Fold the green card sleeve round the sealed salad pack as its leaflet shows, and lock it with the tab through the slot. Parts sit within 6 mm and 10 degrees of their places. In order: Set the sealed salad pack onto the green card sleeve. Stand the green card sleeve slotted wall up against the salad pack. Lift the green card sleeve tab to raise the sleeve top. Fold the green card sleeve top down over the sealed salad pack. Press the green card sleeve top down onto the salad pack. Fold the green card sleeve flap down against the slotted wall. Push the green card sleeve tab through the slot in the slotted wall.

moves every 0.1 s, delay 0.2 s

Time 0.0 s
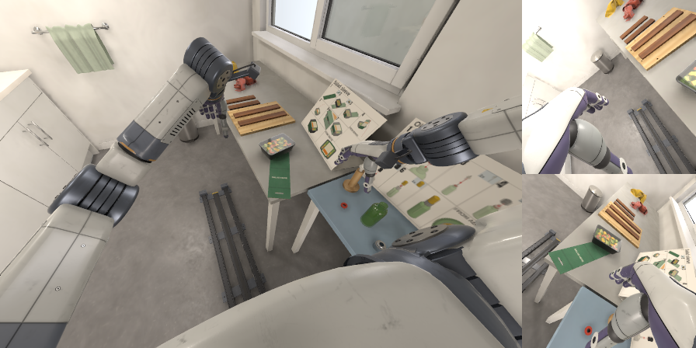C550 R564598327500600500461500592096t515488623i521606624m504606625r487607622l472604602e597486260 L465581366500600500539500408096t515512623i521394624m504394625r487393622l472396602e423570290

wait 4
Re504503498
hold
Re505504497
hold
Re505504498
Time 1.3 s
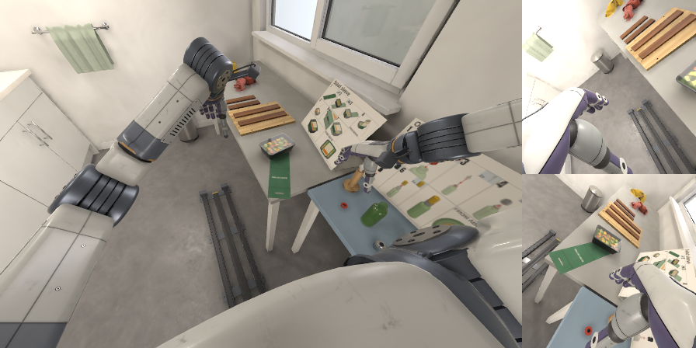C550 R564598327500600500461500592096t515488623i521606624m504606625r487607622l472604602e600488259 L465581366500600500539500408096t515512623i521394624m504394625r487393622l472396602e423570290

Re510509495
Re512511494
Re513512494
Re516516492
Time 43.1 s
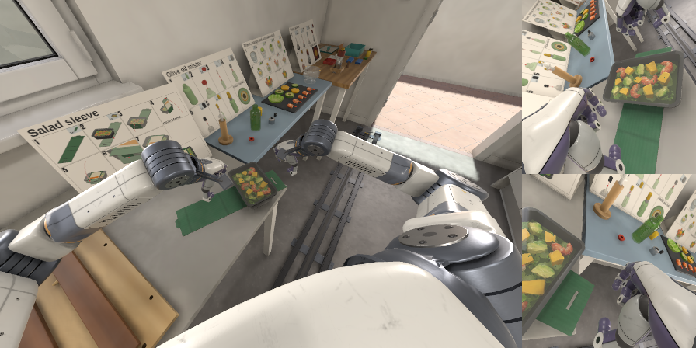C550 R518622355500600500452500588030t516516607i516578608m506544574r490540566l478539560e606589302 L462610323494600499475497403031t516485609i516422608m506456575r490460566l478461560e387586264

L463510480500471506500t501493498i502508497m500500498r500499498l500500498e491502489
L463515480500474507500t500502499i500499499m500500501r500500501l500500501e489498488
L465524481500478508500e487496487
L465530482500482509500i499496501e488499484
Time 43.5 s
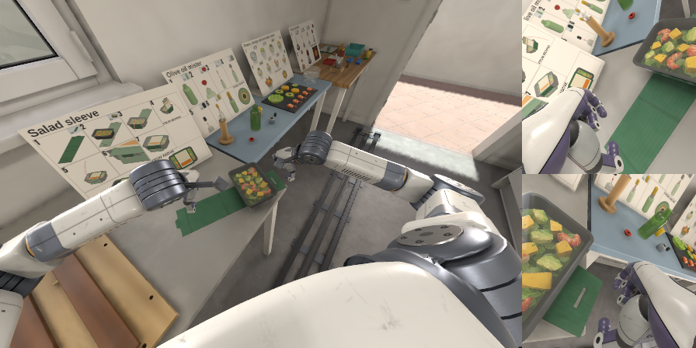C550 R518627355500600500452500588030t516516607i516578608m506544574r490540566l478539560e606591301 L446613315489599496518498402023t516480607i517427607m506456573r490460565l479461559e383587259

L470530483500486509500t500501500e492506484
L475527485500489508500e494508486
L486517491500494505500
hold
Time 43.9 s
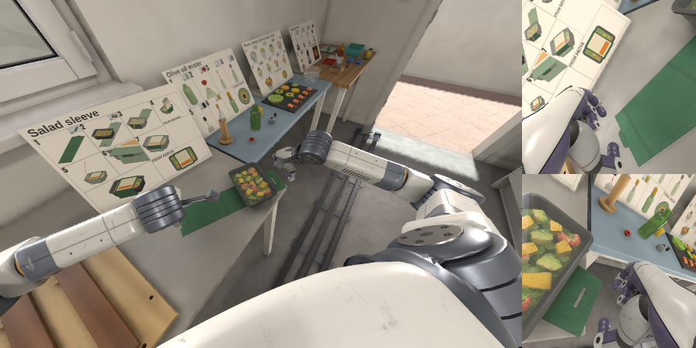C550 R518627355500600500452500588030t516516607i516578608m506544574r490540566l478539560e606591301 L432623307479598493543502410027t516482606i516424608m506456574r490460566l479461560e378588253

hold
R500500500
L500500500
R499503500 L500503500
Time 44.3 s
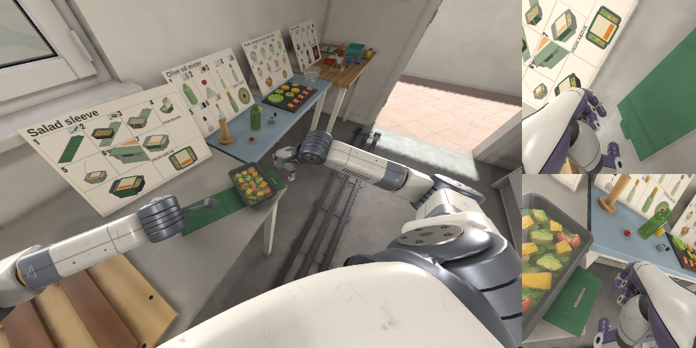C550 R518627355500600500452500588030t516516607i516578608m506544574r490540566l478539560e606591301 L428627305476597492548504412027t516482606i516424608m506456574r490460566l479461560e377588251

R499509500 L500511500
R499514499 L501516500
R500516499 L501517499
R500514499 L501514500
